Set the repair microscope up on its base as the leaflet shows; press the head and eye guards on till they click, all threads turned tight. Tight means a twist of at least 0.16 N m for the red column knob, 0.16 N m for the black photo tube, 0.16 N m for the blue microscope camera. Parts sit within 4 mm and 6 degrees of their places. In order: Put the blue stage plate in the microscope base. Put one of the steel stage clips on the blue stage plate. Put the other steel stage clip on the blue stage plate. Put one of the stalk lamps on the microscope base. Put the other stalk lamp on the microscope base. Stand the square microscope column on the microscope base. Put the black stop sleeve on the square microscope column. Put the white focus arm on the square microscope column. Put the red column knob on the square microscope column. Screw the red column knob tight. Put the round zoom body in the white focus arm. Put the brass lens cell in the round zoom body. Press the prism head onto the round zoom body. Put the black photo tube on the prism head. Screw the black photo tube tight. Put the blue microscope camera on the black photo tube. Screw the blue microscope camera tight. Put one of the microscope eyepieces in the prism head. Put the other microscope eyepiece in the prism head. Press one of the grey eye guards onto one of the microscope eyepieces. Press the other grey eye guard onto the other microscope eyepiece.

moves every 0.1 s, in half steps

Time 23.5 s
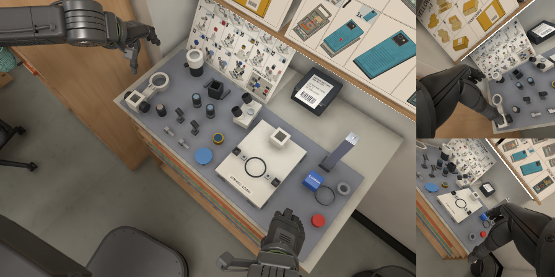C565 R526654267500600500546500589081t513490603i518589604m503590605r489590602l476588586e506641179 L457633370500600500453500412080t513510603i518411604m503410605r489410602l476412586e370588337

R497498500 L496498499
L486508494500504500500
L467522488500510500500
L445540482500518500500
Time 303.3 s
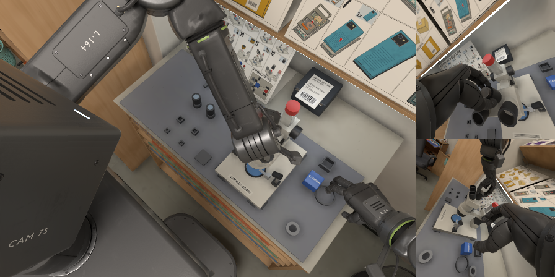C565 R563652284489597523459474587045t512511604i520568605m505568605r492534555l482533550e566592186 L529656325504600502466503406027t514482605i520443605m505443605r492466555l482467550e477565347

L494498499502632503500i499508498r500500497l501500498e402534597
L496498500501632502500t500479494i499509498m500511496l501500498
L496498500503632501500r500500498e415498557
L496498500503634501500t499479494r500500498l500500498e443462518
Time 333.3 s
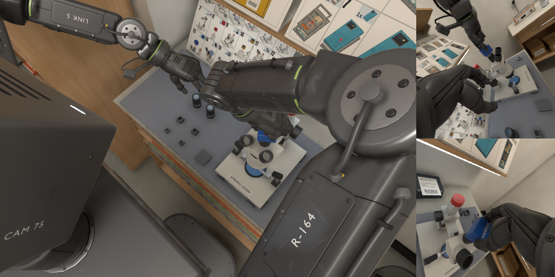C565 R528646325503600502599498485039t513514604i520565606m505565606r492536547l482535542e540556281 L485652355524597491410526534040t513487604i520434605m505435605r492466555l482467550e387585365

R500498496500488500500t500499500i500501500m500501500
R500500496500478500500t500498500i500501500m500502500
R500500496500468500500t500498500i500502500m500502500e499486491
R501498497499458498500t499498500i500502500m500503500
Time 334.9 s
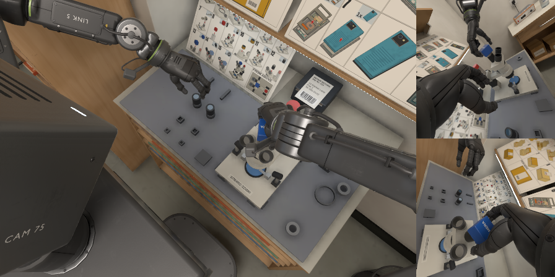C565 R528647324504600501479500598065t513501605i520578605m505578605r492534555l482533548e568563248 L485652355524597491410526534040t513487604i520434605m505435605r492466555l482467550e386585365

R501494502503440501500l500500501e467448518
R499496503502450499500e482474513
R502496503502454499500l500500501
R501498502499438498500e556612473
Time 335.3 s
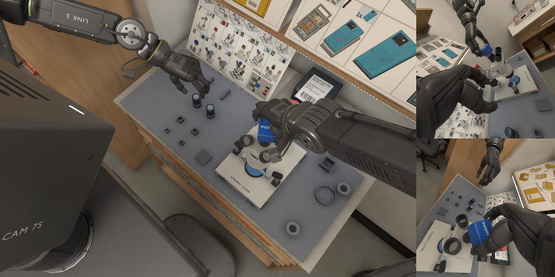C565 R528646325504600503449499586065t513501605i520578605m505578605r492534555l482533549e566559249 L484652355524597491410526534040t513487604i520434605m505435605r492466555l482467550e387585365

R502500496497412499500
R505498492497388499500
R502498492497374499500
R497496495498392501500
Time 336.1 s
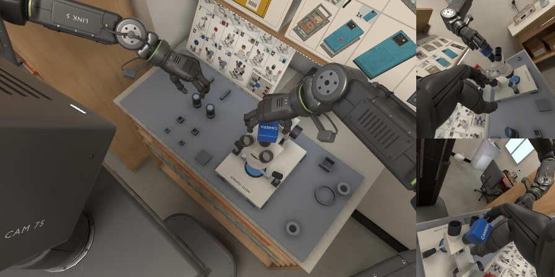C565 R528646325502600503401501515065t513501605i520578605m505578605r492534555l482533550e573586253 L484652355524597491410526534040t513488604i520434605m505435605r492466555l482467550e386585365

R502500496
Rt500502500i500496500m500497500
Rt500504500i500494500m500495500
R499500498502502499500i500494500m500495500
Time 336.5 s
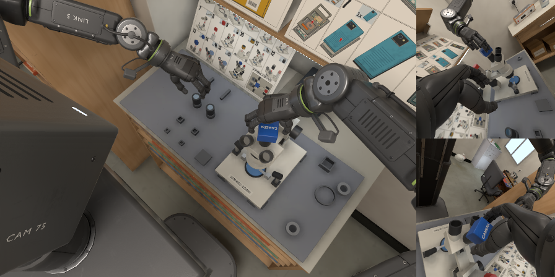C565 R528646324502600503401501515061t513502605i520575605m505575605r492534555l482533550e573586253 L485652355524597491410526534040t513488604i520434605m505435605r492466555l482467550e386585365

Rt500504499i500494500m500495500
Rt500504500i500494500m500495500
R500498496500502500500t500504500i500495500m500495500
Rt500505500i500495500m500495500
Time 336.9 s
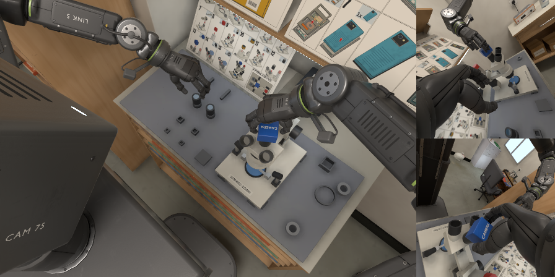C565 R528646325502600504401502516049t513507604i520568605m505569605r492534555l482533550e573586253 L485652355524597491410526534040t513487604i520434605m505435605r492466555l482467550e386585365

R501500497500504500500t500505500i500495500m500495500
R501500497500512500500t500505500i500495500m500495500
R501500497500548500500t500505500i500501500m500496500
R501500497503586501500t500501500i500499500m500500501e510458454
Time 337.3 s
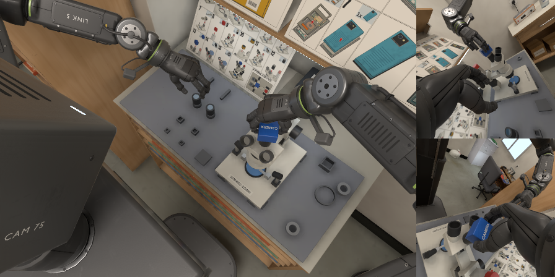C565 R528646325503600503403502526042t513511605i520565605m505566605r492534555l482533550e573585251 L484652355524597491410526534040t513487604i520434605m505435605r492466555l482467550e386585365

R502500496504606502500t501508499i500496499m500496499r500500499l501500499
R501498497505608504500t501515498i499491499m500492498r500500497l500500498e488404472
R501496497506600506500t502520496i499488498m499488496l501500498
R499496494505586504500l501500498e460394511
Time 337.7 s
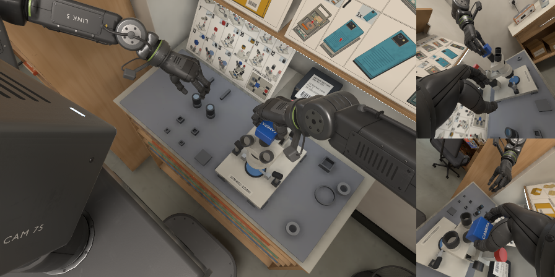C565 R529646325505600503436501577040t513513604i520565605m506566605r492534553l482533548e572570246 L485652355524597491410526534040t513487604i520434605m505435605r492466555l482467550e387585365

R496498493503576505500t501520496i499488498m499487497r500500498l501500498e486458499
R496498493503570505500r500500498e512524488
R500498496503584505500m500488497r500500498l500500498
R502496496505604504500t503521496r500500498l500500498 L501498495
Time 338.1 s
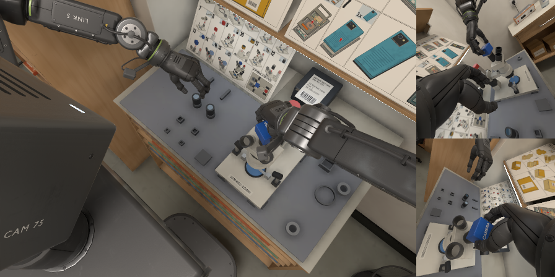C565 R528646324503600502475499597039t511513604i520564605m505565605r492534551l483533546e571568246 L485652355524597491410526534040t513488604i520434605m505435605r492466555l482467550e387585365

R502496499507622503500
R500496500507630503500r500500498l500500498e477518577
R497498499507634503500e444468607
R497498499506634501500e409424624
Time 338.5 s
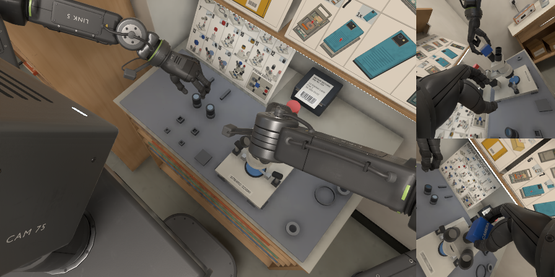C565 R528646324501600502545498589039t512513604i520564605m506565605r492533549l482533544e569573256 L485652355524597491410526534040t513488604i520434605m505435605r492466555l482467550e387585365

R498496497503634501500t503521496r500501499l500501499e380402622
R500496496502634499500e361400613
R500496496502634499500e355416596
R500496496503634501500e387458576
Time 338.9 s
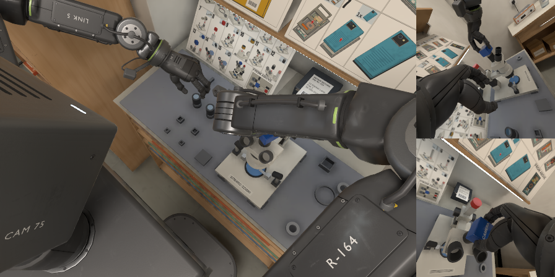C565 R528647325501600502595498532039t513513604i520564605m506565605r492534548l482534543e549557275 L485652355524597491410526534040t513487604i520434605m505435605r492466555l482467550e387585365

R500496496503608501500r499501499l500501500
R500496496502566499500
hold
hold
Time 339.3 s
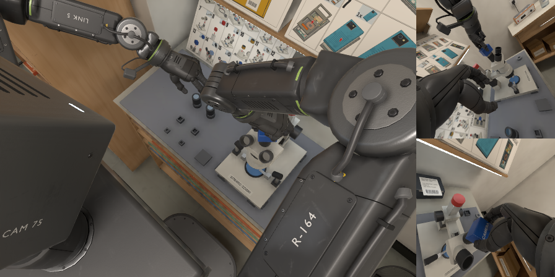C565 R529646325503600503599498485039t513513605i520564605m506565605r491535547l482535543e540556281 L485652355524597491410526534040t513487604i520434605m505435605r492466555l482467550e387584365

hold
hold
R498496497500500500500
Rt502515498i499492499m499492498r500501500
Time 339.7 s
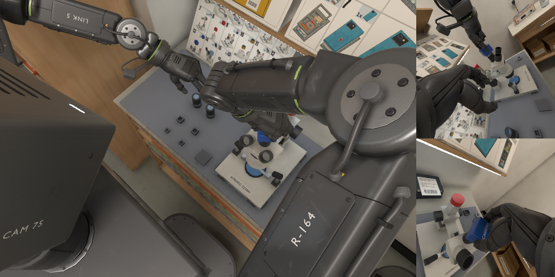C565 R528646325503600503599498484039t513513605i520564605m506565605r491535547l482535543e540556281 L485652355524597491410526534040t513487604i520434605m505435605r492466555l482467550e387585365

R500496496500498500500t501504500i500498500m500498500r500501500
R500496496500496500500t500499500i500501500m500501500r500499500
R500498496499486498500t500499500i500501500m500501500r500499500
R498498497499476498500t500498500i500502500m500502500
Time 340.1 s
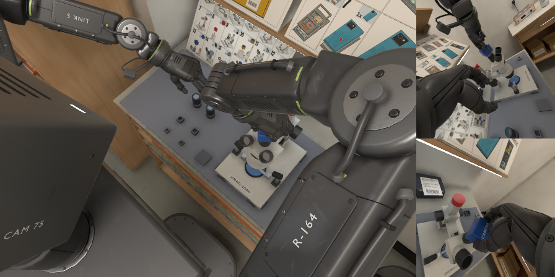C565 R528646325503600502599498489043t513511605i520566605m506567606r491535548l482535543e540556281 L485652355524597491410526534040t513487604i520434605m505435605r492466555l482467550e387585365

R500498496499466498500t500498500i500502500m500502500e498486489
R501498497499458498500t500494500i500506500m500506500r500500501l500500501
R501498497499448498500t500490500i500513500m500511500r500499503l500498502
R501500497499436498500i500511500l501498505
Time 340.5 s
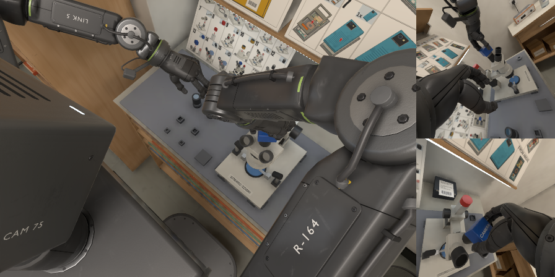C565 R528646325503600502599497515059t513504605i520575606m506575606r491534549l482534544e541553279 L484652355524597491410526534040t513487604i520434605m505435605r492466555l482467550e387585365

R500500496497414499500i500506500r500499506l500499503
R500500496496392498500e580516439
R500498496498378497500l500500501e605534419
R501498494498372497500l500500501
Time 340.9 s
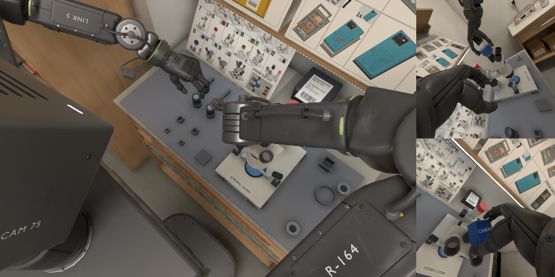C565 R528646325503600502571497570066t513500605i520578606m506578606r491533554l482533547e551554270 L484652355524597491410526534040t513488604i520434605m505435605r492466555l482467550e387585365

R501500495498370497500r500500501e598542396
R500500496498368497500l500500501e590554394
R500500496498368497500e578556398
R502498496499374498500l501500501e550538425
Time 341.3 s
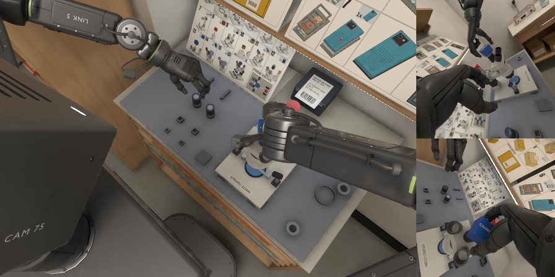C565 R528647324504600501512499599066t513500605i520578606m506578606r491533555l481533548e566561253 L485652355524597491410526534040t513488604i520434605m505435605r492466555l482467550e386585365

R502498496500398500500
R500496500501424502500
R500496500501442502500l500500501e467448518
R502496503503452501500
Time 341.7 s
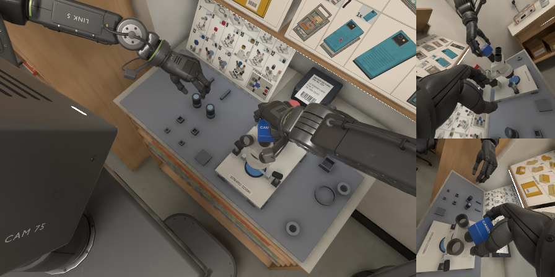C565 R528647324503600502457500590066t513500605i520578606m506578606r491533555l482533549e565558250 L485652355524597491410526534040t513487604i520434605m505435605r492466555l482467550e387585365

R500496504503454498500
R501498502501438497500l500499501e559618471
R502500496498412497500
R506498491497390499500
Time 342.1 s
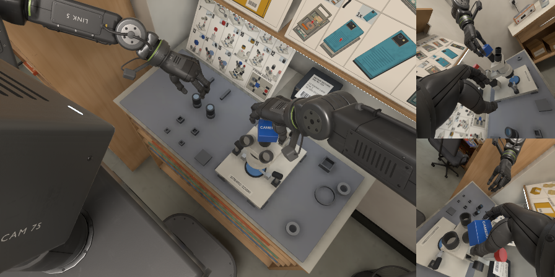C565 R528646325505600503431502573066t513500605i520578606m506578606r491533555l482533550e572571247 L484652355524597491410526534040t513488604i520434605m505435605r492466555l482467550e387585365

R502498492497376499500
R497496495498392501500
R494496499499430503500
Re494512520
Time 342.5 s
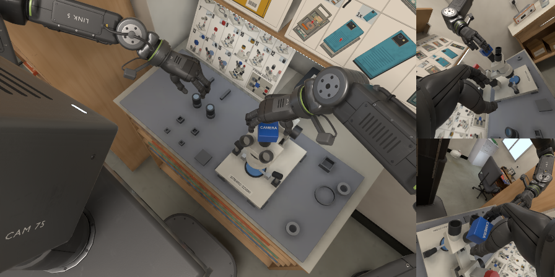C565 R529646325503600504402502520066t513500605i520578606m506578606r491533555l482533550e573586252 L485652355524597491410526534040t513488604i520434605m505435605r492466555l482467550e387585365

hold
hold
hold
R501500497t500502500i500499500m500498500
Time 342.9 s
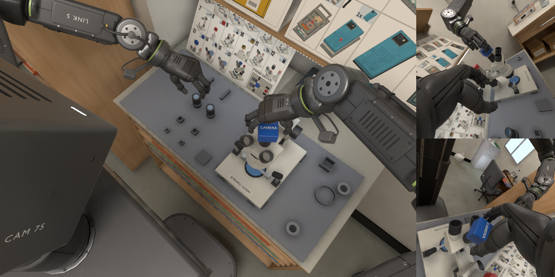C565 R529646324502600504401501516066t513500605i520578606m506578606r491533555l482533550e573586253 L485652355524597491410526534040t513487604i520434605m505435605r492466555l482467550e386585365

R499500498499502498500t500504500i500497500m500495500
hold
Rt499504500i500496500m500495500
R500500496500502500500t499504500i500497500m500495500
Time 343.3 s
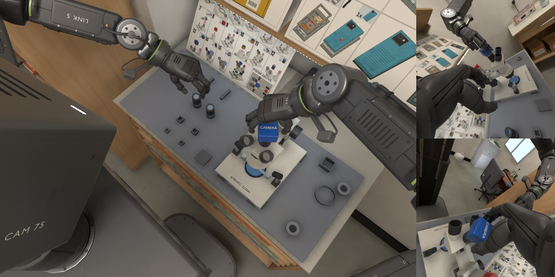C565 R528646325503600503401502517057t513504605i520575606m506573606r491533555l482533550e573586253 L485652355524597491410526534040t513487604i520434605m505435605r492466555l482467550e386585365

Ri500496500m500495500
R500500496500504500500t500504500i500496500m500495500
R501498497500512500500i500496500m500495500
R501498497503548501500t500504500i500496500m500495500
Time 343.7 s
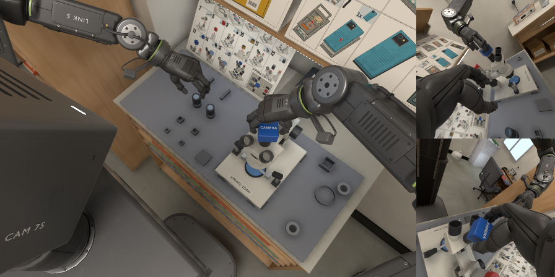C565 R528646324503600503402502519049t513508605i520571606m506568606r491533555l482533550e573585253 L485652355524597491410526534040t513488604i520434605m505435605r492466555l482467550e386585365

R501498497504586502500t500504500i500496500m500499500e510458454
R501498497504606502500t500504500i500496500
R501498497505608504500t500504500i500495500
R501498497505600504500t500504500i500494500e463378501
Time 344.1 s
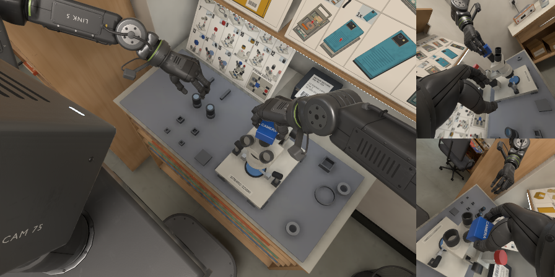C565 R529647325505600502426502567043t513512605i520566606m506569606r491533555l482533550e573576246 L484652355524597491410526534040t513488604i520434605m505435605r492466555l482467550e387585365

R499498494505586504500t500500499i499499500e458392512
R498498492503574505500t500507499i499496499m499495499l501500499e482454502
R496498493503568505500t501515498i499492499m499491498r500500498l501500498e513524487
R500498496505580504500t502522496i499489498m499488497
